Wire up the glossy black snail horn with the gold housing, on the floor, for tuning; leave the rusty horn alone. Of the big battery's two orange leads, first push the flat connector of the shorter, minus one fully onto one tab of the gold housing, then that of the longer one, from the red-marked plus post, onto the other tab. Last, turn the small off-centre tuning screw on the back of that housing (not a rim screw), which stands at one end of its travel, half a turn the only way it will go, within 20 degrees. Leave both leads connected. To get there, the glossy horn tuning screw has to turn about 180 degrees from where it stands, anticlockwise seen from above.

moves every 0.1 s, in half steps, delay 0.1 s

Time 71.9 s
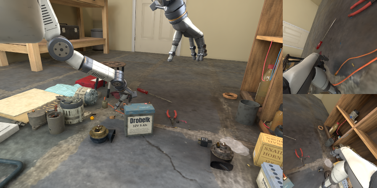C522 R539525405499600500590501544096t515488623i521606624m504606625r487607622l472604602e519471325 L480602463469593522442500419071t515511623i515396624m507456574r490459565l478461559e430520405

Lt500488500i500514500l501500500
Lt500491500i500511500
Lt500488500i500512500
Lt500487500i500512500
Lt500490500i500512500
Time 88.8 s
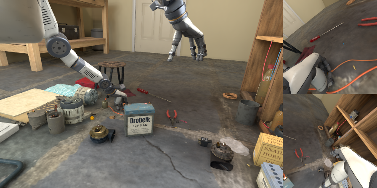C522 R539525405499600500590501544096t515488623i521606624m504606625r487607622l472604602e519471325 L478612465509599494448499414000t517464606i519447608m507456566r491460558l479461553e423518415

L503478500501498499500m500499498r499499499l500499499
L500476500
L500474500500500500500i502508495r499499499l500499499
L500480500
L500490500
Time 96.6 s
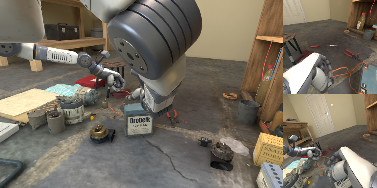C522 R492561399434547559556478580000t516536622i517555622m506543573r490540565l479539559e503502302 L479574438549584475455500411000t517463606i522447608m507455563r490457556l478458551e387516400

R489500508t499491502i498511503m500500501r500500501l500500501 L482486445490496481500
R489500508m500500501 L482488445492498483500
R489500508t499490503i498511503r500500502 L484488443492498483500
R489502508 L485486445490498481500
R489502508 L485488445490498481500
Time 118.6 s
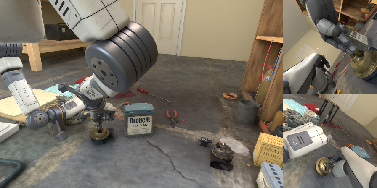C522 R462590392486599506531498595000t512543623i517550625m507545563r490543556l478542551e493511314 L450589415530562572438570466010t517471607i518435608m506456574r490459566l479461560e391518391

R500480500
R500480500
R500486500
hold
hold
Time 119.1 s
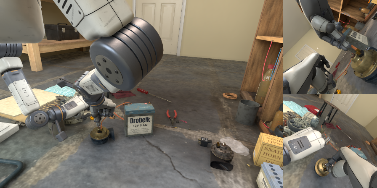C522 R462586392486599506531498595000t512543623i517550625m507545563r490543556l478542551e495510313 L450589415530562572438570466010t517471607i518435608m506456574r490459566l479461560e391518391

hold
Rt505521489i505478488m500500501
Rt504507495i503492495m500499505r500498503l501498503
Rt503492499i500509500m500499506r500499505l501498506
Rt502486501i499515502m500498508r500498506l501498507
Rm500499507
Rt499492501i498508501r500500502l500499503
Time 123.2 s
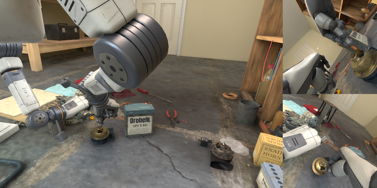C522 R465586391486599506531498595000t516540625i517551625m507543568r490541560l479540555e497509312 L450589415530562572438570466010t517471607i518435608m506456574r490459566l479461560e391518391

R500496500m500500497r500501497l500501498
R500492500m500500497l500501498
R500490500m500501498l500501498
R500492500r499501499
Rm500501499
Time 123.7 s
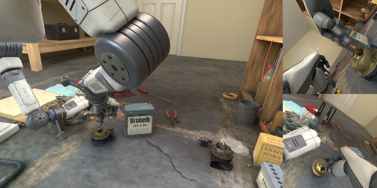C522 R465585391486599506531498595000t516540625i517551625m507544563r490542557l478541551e497508311 L450589415530562572438570466010t517471607i518435608m506456574r490459566l479461560e391518391

Rm500501499r500501499
R500498500r500501499
hold
R500500500
R500502500
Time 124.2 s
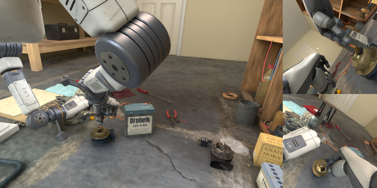C522 R465585391486599506531498595000t516540625i517551625m507545562r490543556l478542551e497508311 L450589415530562572438570466010t517471607i518435608m506456574r490459566l479461560e391518391

R499506501
R499510501
hold
R500502500
hold
hold
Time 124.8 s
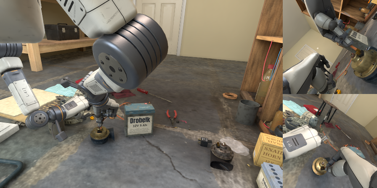C522 R465586391486599506531498595000t516540625i517551625m507545562r490543556l478542551e497509311 L450589415530562572438570466010t517471607i518435608m506456574r490459566l479461560e391518391

R500502500
Rt501513495i502489496m500499503r500499502l500499501
Rt500500498i500503499m500498507r500499503l500499503
Rt499491499i498513500m500500508r500498508l501498506
Rt499489500i498514500m500501507r500499505
Rt500489500i498514500m500500505
Rt500495500i499505500m500499504r500500502l500500502
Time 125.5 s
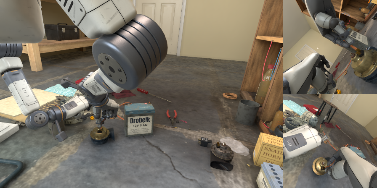C522 R465586391486599506531498595004t515533624i516560625m507544571r490541562l479540556e496509311 L450589415530562572438570466010t517471607i518435608m506456574r490459566l479461560e391518391

Rt500499500i500501500m500500501r500500502l500500502
Rt500501500m500500501r500500502
Ri500499500r500500502
Rl501500501
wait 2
R500490500t500495500i500504500 L521484530t501498499i500502499
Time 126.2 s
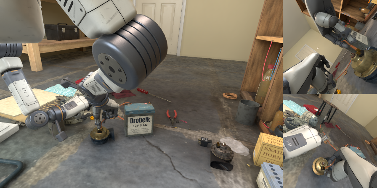C522 R465586391486599506531498595010t515529624i515565625m507544574r490541566l479539559e496509311 L450589415530562572438570466010t517471607i518435608m506456574r490459566l479461560e391518391

R497482500e513490502 L539470560497500503500t501495498i501505498m500500498r500500498l500500498
R497478500i500504500 L537480567487502507500t500498499i500502499m501500500r500501500l500501500
R497478500 L525500557479506510500t500496499i500504499m500500499r500500498l500500499
R499478501 L518512550474508514500t499502501i499498501m500500501r500500501l500500501
R499480501 L516518546470508515500t500502501
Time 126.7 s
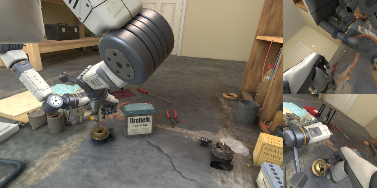C522 R464581391486599506531498595017t515524624i515569625m507544574r490541566l479539559e499507311 L458587430528571564433562460005t518467605i518439607m507457573r490460565l479461559e386516401

R497478500 L515522544469508517500m500500501
R499476499 L512524544469508517500
R501474499500502500500 L513524545467508515500
R504472496500506500500 L515522547467508515500
R509466492500508500500 L513522545469508517500
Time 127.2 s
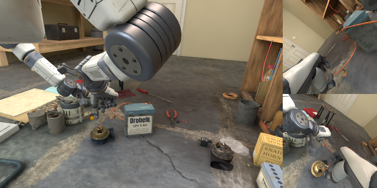C522 R464575391486599506532498595017t515524624i515569625m507544574r490541566l479539559e501505311 L462594441520591537422538450008t518470606i518436608m506457574r490460566l479461560e384512413

R511464489500510500500 L513524545469508517500
R513462487500512500500e514486486 L513526545467508515500
R514460486500514500500 L514526543467508515500
R514458486500514500500 L512526544467508515500
R514460486500512500500 L509522544470506515500
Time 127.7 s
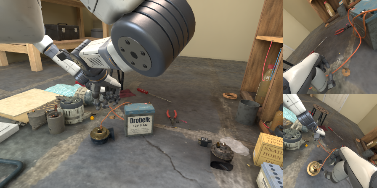C522 R468564387487599508543498590017t515524624i515569625m507544574r490541566l479539559e504502307 L466601452508599506414510451008t518470606i518436608m506457574r490460566l479461560e392507429

R509476492 L504510533481502510500
R503494497500502500500 L500502514
hold
hold
L501500499
L501502499
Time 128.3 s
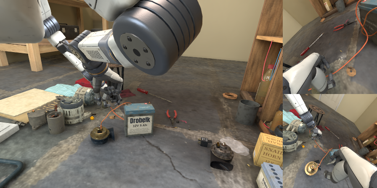C522 R469560386488599509547498588017t515524624i515569625m507544574r490541566l479539559e505501304 L466603457503600495412500452008t518470606i518436608m506457574r490460566l479461560e402503439

R500500500 L500514500
L501528501
L500534500
L501528501
L500524500
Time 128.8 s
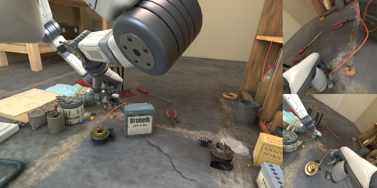C522 R469560386488599509547498588017t515524624i515569625m507544574r490541566l479539559e504501304 L467609457503600495412500452008t518470606i518436608m506457574r490460566l479461560e405507436

L501518499
hold
hold
Lt500495501i501504501
hold
Lt500495500i501504500
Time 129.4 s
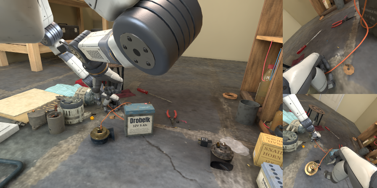C522 R469560386488599509547498588017t515524624i515569625m507544574r490541566l479539559e505501304 L467612457503600495412500452008t518469606i518437607m506457574r490460566l479461560e408510432

L499504499i500505500
Li500505500
hold
Lt500504500i501505500
Lt500504500i501505500
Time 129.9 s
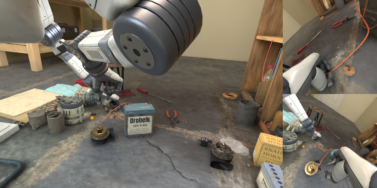C522 R469560386488599509547498588017t515524624i515569625m507544574r490541566l479539559e505501304 L467612457503600495412500452000t518464606i518443608m506457574r490460566l479461560e408510432

hold
Lt500499500i500501500
Lt500495498i500502498m500500499r500500498l500500499
Lt500494498i500503498m500500497r500500497l501500497
Li500504498
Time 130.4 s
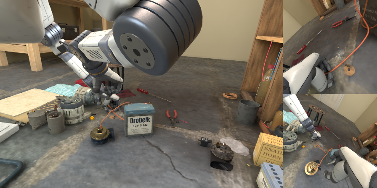C522 R469560386488599509547498588017t515524624i515569625m507544574r490541566l479539559e505501304 L467612457503600495412500452000t518465605i519447607m506457573r490460565l478461559e408510432

Lt500497499m500500497r500500497l501499497
Lm500500497r500500497l501500498
Lt500497499i500503499m500500497l500500498
Lm500500497r500500497l500500498
Lm500500497l500500498
